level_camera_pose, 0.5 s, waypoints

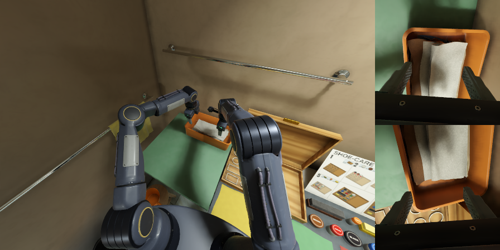R 218 565 531, 15 95 26, 48 -30 83, 80. L 42 565 636, 15 95 26, 48 -30 82, 80. Base. Head 15 45. Camera 735, 0 71 70, 100 0 0
R555641383515595526548470583080 L510641409515595526548470582080 B500500500 E500500

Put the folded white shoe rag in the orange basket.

R548637369510598517549480585088 L500637398510598517549480585088 B500501500 E501500
